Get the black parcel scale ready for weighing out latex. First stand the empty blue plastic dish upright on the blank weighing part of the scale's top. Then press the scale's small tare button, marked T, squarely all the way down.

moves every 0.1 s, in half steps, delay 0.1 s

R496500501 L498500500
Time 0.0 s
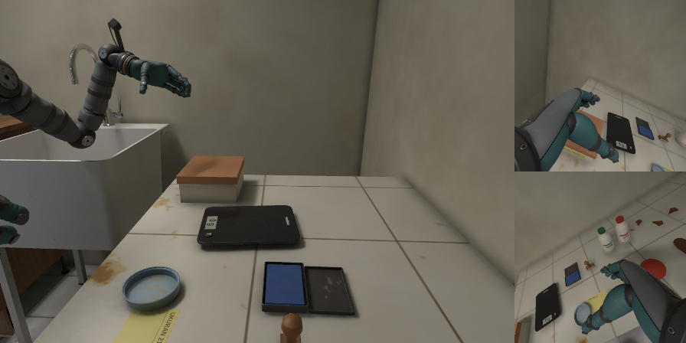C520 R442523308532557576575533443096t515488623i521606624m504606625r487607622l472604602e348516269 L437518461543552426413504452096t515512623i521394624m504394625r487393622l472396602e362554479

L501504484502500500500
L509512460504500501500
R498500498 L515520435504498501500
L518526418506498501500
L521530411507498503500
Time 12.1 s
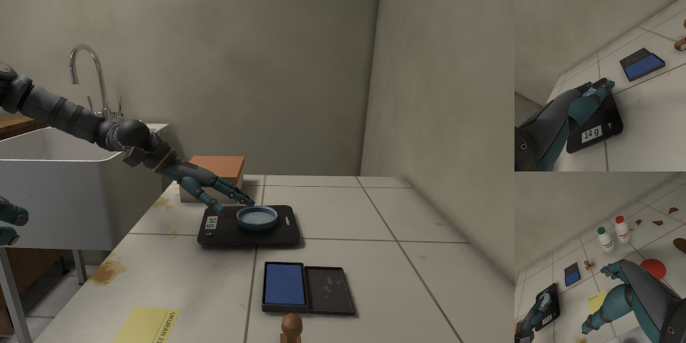C520 R442523308531557576575533443096t515488623i521606624m504606625r487607622l472604602e348516269 L471579395515599493402514485037t570407580i527358599m504351607r483362604l463383593e400547450

Lt494501503i495517515m499514511r500504503
Lt495517511i490546527m499559523r501534517l500513509
Lt485531512i491575523m501597498r505582505l508553513
Lt474542505i496572509m502588463r507589470l515578488
Lt470542497i500545499m502550450r506561447l515563461
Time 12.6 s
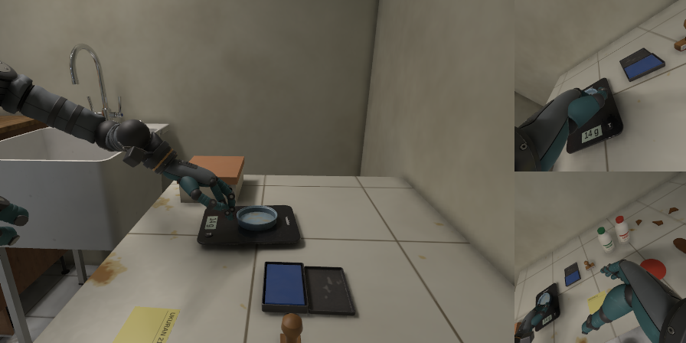C520 R442523308531557576575533443096t515488623i521606624m504606625r487607622l472604602e348516269 L471579395515599493402514485000t545426588i516431629m505443608r487439609l466433602e400547450

Lt478527494i501516497m501514467l511528461
Lt487514494i500503499l505504480
Lt495505498i500503499r500501495l501501494
L498502502t497503498i500505499l500500496
L498510500r500500499
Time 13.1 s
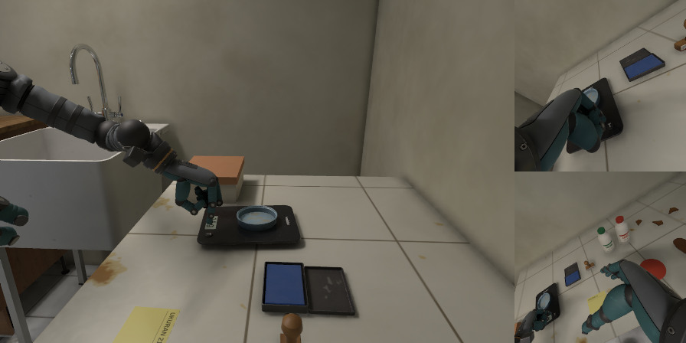C520 R442523308531557576575533443096t515488623i521606624m504606625r487607622l472604602e348516269 L471579395515599493402514485000t522455582i517450625m506456575r490460566l478462561e400547450

L498518500i501504499
L498520500i500501500
L498518502498500500500
L498516502
L498514502
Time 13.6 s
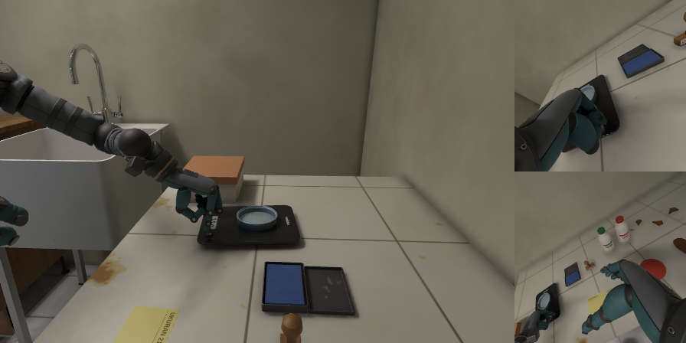C520 R442523308531557576575533443096t515488623i521606624m504606625r487607622l472604602e348516269 L471584395515599492402514485000t521456580i517453624m506457575r490460566l478461560e399549450

L496512503
L498508502
L498508502500498502500
L496510503
hold
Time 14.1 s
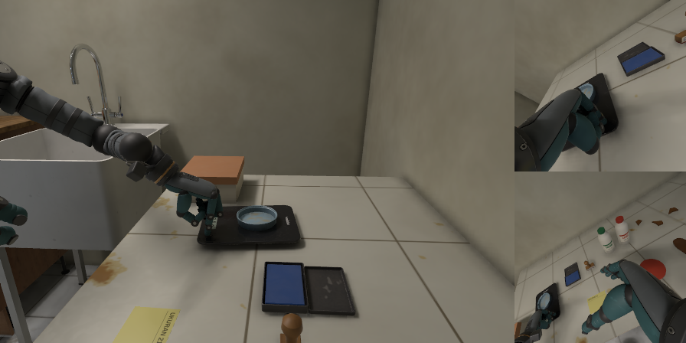C520 R442523308532557576575533443096t515488623i521606624m504606625r487607622l472604602e348516269 L471586395515599492402514484000t521456580i517453624m506457575r490460566l478461560e398550449

hold
L494490503i500498501
L490470504500500500500
R496498503 L485446505500500490500e505486515
L475432506503500479500e500486524
L461430509504500475500i500501500
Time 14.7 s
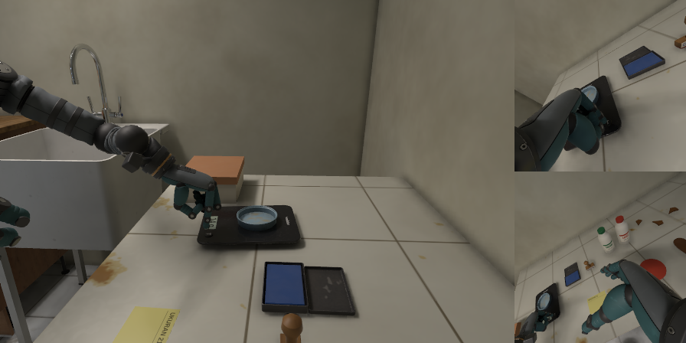C520 R442524308531557576575534443096t515488623i521606624m504606625r487607622l472604602e348516269 L469580396518598492403517484000t521456580i517451625m506457575r490460566l478461560e399549451

L451432512506500473500
L448442515505500471500
L450452515505500471500
L455462512504500473500
L463474508504500477500
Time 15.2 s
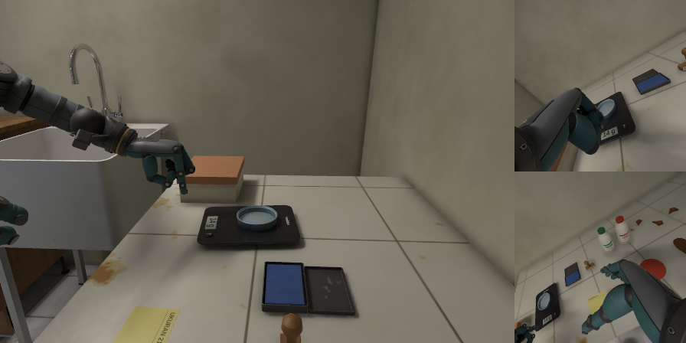C520 R442523308531557576575533443096t515488623i521606624m504606625r487607622l472604602e348516269 L458562399544590497411543486000t521456580i518453624m506457575r490460566l478461560e395548459

L481486505
L494496503
hold
L498500502
Li500498500
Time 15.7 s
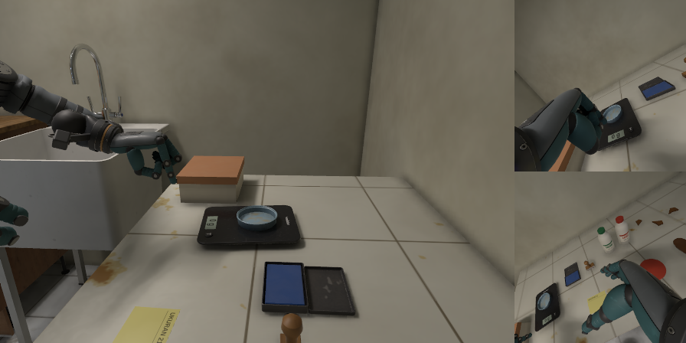C520 R442523308531557576575533443096t515488623i521606624m504606625r487607622l472604602e348516269 L454558400552585498416552487000t521456580i518453624m506457575r490460566l478461560e393549461

Lt500499507i499490503m500500504r500500501
L498500502500500498500t499507527i498477505m499499520r500502513l501502505
Lt496530542i500454503m498478541r498490539l500500526
Lt495553535i503453499m498445545r496453554l497475546
Lt496547517i503469497m499447529r496436541l493440538
Lt498530501i504481496m500463509r499451517l492438517
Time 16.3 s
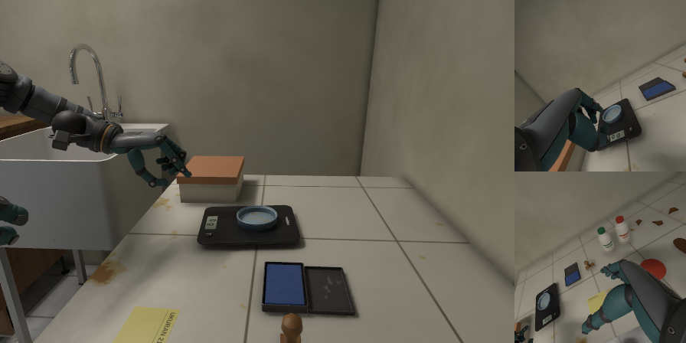C520 R442523308531557576575533443096t515488623i521606624m504606625r487607622l472604602e348516269 L454558400553585498416552487041t517481622i517413628m504437616r488450606l477461587e393549461

Lt499512497m500481499r501477500l498458497
Lm500490500r501488498l500484494
Lm500494500
Lt500501500
hold
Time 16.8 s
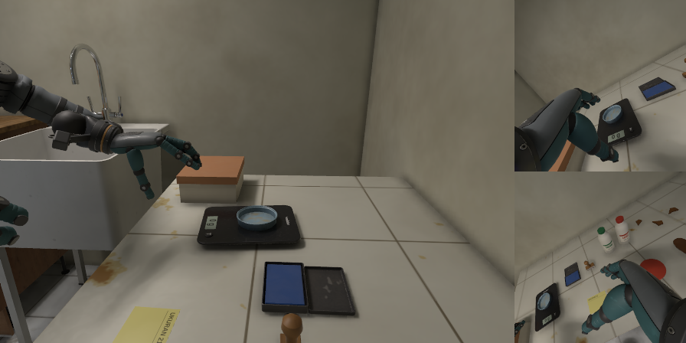C520 R442523308531557576575533443096t515488623i521606624m504606625r487607622l472604602e348516269 L454558400553585498416552487096t515512623i521396625m504394625r487394622l472396603e393549461

hold
hold
hold
hold
hold
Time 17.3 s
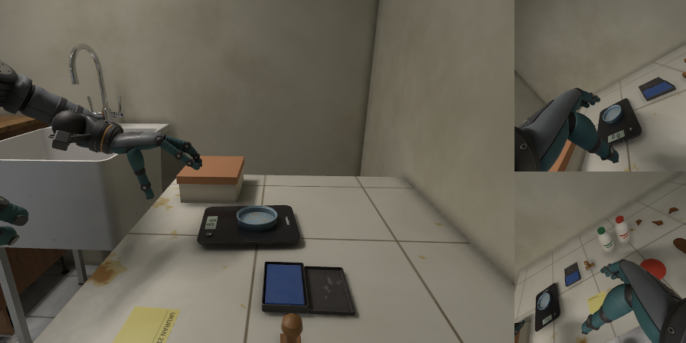C520 R442523308531557576575533443096t515488623i521606624m504606625r487607622l472604602e348516269 L454558400553585498416552487096t515512623i521396625m504394625r487393622l472396603e393549461

hold
hold
hold
hold
hold
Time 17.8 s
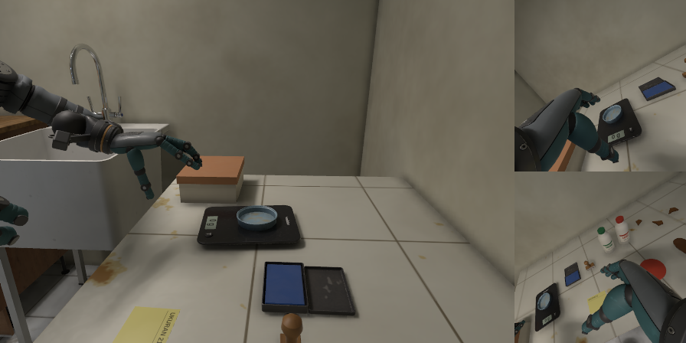C520 R442523308531557576575533443096t515488623i521606624m504606625r487607622l472604602e348516269 L454558400553585498416552487096t515512623i521396625m504394625r487393622l472396603e393549461

done
